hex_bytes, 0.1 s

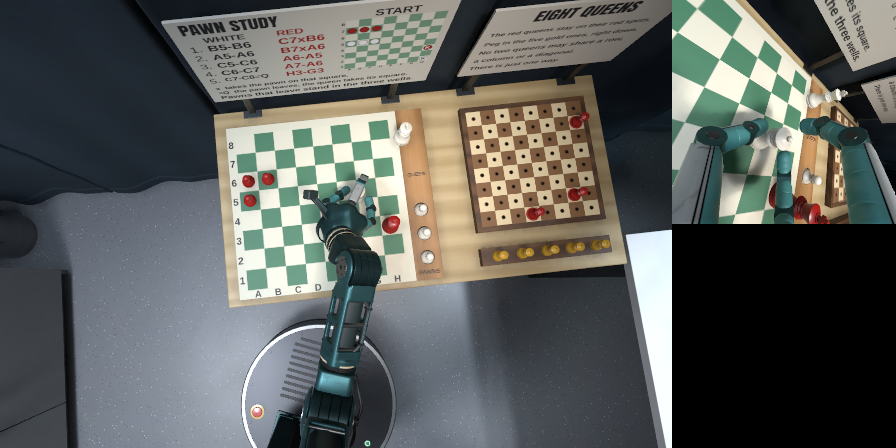R 50 954 189, 32 62 71, 92 -39 -7, 43, tips 0 -30 152, 26 15 152, -26 15 152. Base. Camera 1015, 0 99 12, 100 0 0

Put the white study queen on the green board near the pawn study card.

800800800800800800B6D8008148007F37F9800800800800800800800
